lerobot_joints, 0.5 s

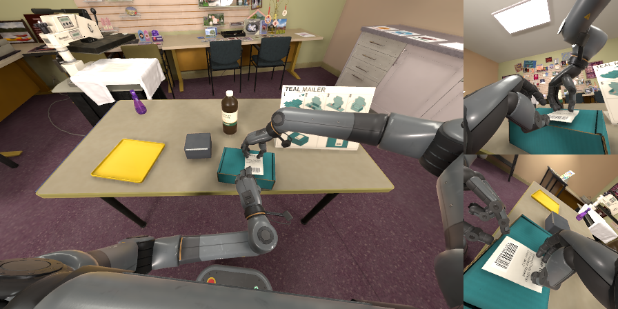R joints 81 53 -87 94 117 -42 -39, 573 -41 806, -3 1 -100, 13 99 0, 30, tips 16 23 123, 26 71 124, 6 70 124, -15 71 121. L joints 17 15 -75 95 -72 -96 126, 462 -31 819, 88 -4 -47, -41 -55 -73, 9, tips 17 -29 123, 25 -64 125, 6 -44 74, -13 -40 66. Torso joints 557. Base. Head 6 49. Camera 124 8 1310, 66 6 -75, 10 -100 0
{"right_j1.pos": 80.6, "right_j2.pos": 53.0, "right_j3.pos": -87.5, "right_j4.pos": 94.1, "right_j5.pos": 117.1, "right_j6.pos": -42.1, "right_j7.pos": -39.2, "right_grip.pos": 32, "right_thumb_x.pos": 16.3, "right_thumb_y.pos": 23.2, "right_thumb_z.pos": 123.4, "right_index_x.pos": 25.7, "right_index_y.pos": 70.7, "right_index_z.pos": 124.1, "right_middle_x.pos": 5.6, "right_middle_y.pos": 69.5, "right_middle_z.pos": 123.9, "right_ring_x.pos": -14.8, "right_ring_y.pos": 71.5, "right_ring_z.pos": 121.2, "left_j1.pos": 17.5, "left_j2.pos": 15.2, "left_j3.pos": -75.5, "left_j4.pos": 94.8, "left_j5.pos": -72.4, "left_j6.pos": -96.1, "left_j7.pos": 125.9, "left_grip.pos": 9, "left_thumb_x.pos": 16.8, "left_thumb_y.pos": -28.5, "left_thumb_z.pos": 123.5, "left_index_x.pos": 25.1, "left_index_y.pos": -64.4, "left_index_z.pos": 124.9, "left_middle_x.pos": 5.6, "left_middle_y.pos": -43.8, "left_middle_z.pos": 74.4, "left_ring_x.pos": -13.1, "left_ring_y.pos": -40.2, "left_ring_z.pos": 66.5, "t1.pos": 556.9, "forward.pos": 0.0, "left.pos": 0.0, "turn_left.pos": 0.0, "pan.pos": 5.6, "tilt.pos": 48.7}

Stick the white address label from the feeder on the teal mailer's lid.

{"right_j1.pos": 80.3, "right_j2.pos": 51.9, "right_j3.pos": -88.8, "right_j4.pos": 93.1, "right_j5.pos": 116.0, "right_j6.pos": -40.4, "right_j7.pos": -35.8, "right_grip.pos": 39, "right_thumb_x.pos": 14.1, "right_thumb_y.pos": 21.5, "right_thumb_z.pos": 124.3, "right_index_x.pos": 25.7, "right_index_y.pos": 70.7, "right_index_z.pos": 125.1, "right_middle_x.pos": 5.6, "right_middle_y.pos": 79.6, "right_middle_z.pos": 127.8, "right_ring_x.pos": -15.1, "right_ring_y.pos": 71.5, "right_ring_z.pos": 121.3, "left_j1.pos": 17.6, "left_j2.pos": 15.2, "left_j3.pos": -75.2, "left_j4.pos": 94.6, "left_j5.pos": -72.1, "left_j6.pos": -95.8, "left_j7.pos": 125.9, "left_grip.pos": 9, "left_thumb_x.pos": 17.0, "left_thumb_y.pos": -28.8, "left_thumb_z.pos": 123.5, "left_index_x.pos": 25.0, "left_index_y.pos": -65.1, "left_index_z.pos": 125.3, "left_middle_x.pos": 5.6, "left_middle_y.pos": -43.8, "left_middle_z.pos": 74.5, "left_ring_x.pos": -13.3, "left_ring_y.pos": -40.1, "left_ring_z.pos": 66.2, "t1.pos": 556.1, "forward.pos": 0.0, "left.pos": 0.0, "turn_left.pos": 0.0, "pan.pos": 5.4, "tilt.pos": 48.7}
